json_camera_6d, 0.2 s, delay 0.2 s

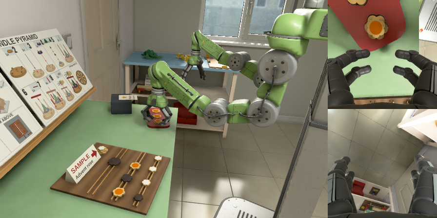R 189 -200 1544, -6 91 41, -92 11 -37, 126, tips 18 -74 147, 18 74 147, -18 74 147, -18 -74 147. L -36 64 1140, -6 91 42, 92 21 -32, 45, tips 19 30 131, 18 -30 130, -18 -30 131, -18 30 131. Base. Camera 566, 5 -91 -41
{"right": {"position": [0.189, -0.200, 1.544], "rotation": [0.384, 0.397, -0.834, -0.922, 0.109, -0.372], "gripper": 0.126, "thumb": [0.018, -0.074, 0.147], "index": [0.018, 0.074, 0.147], "middle": [-0.018, 0.074, 0.147], "ring": [-0.018, -0.074, 0.147]}, "left": {"position": [-0.036, 0.064, 1.140], "rotation": [0.381, -0.364, 0.850, 0.922, 0.209, -0.324], "gripper": 0.045, "thumb": [0.019, 0.030, 0.131], "index": [0.018, -0.030, 0.130], "middle": [-0.018, -0.030, 0.131], "ring": [-0.018, 0.030, 0.131]}, "base": [0.000, 0.000, 0.000]}

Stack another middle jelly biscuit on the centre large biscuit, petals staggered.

{"right": {"position": [0.188, -0.200, 1.544], "rotation": [0.384, 0.397, -0.834, -0.922, 0.110, -0.372], "gripper": 0.126, "thumb": [0.018, -0.074, 0.147], "index": [0.018, 0.074, 0.147], "middle": [-0.018, 0.074, 0.147], "ring": [-0.018, -0.074, 0.147]}, "left": {"position": [-0.055, 0.103, 1.051], "rotation": [0.365, -0.359, 0.859, 0.929, 0.201, -0.311], "gripper": 0.045, "thumb": [0.019, 0.031, 0.131], "index": [0.018, -0.031, 0.130], "middle": [-0.018, -0.030, 0.130], "ring": [-0.018, 0.031, 0.130]}, "base": [0.000, 0.000, 0.000]}
